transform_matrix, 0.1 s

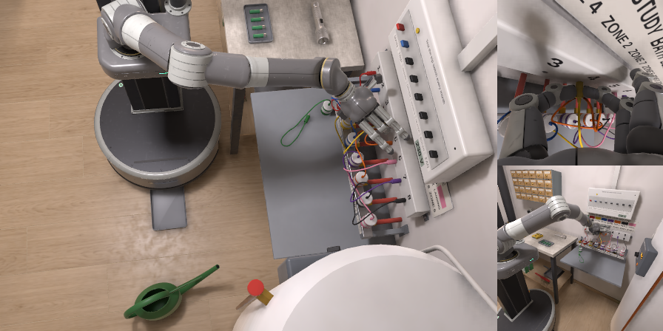R 437 754 253, 42 72 -55, 79 1 62, 7, tips 0 -17 157, 30 96 176, 0 13 161, -30 96 176. Base. Camera 955 190 1597, -30 9 -95, 11 99 6
matrix: -0.452 0.788 0.418 0.437 0.692 0.014 0.722 0.754 0.563 0.616 -0.551 0.253; gripper: 0.007; thumb: 0.000 -0.017 0.157; index: 0.030 0.096 0.176; middle: 0.000 0.013 0.161; ring: -0.030 0.096 0.176
base: 0.000 0.000 0.000

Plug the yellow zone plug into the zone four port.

matrix: -0.452 0.788 0.418 0.437 0.692 0.014 0.722 0.754 0.562 0.616 -0.552 0.253; gripper: 0.015; thumb: 0.000 -0.025 0.159; index: 0.030 0.116 0.164; middle: 0.000 0.022 0.160; ring: -0.030 0.115 0.165
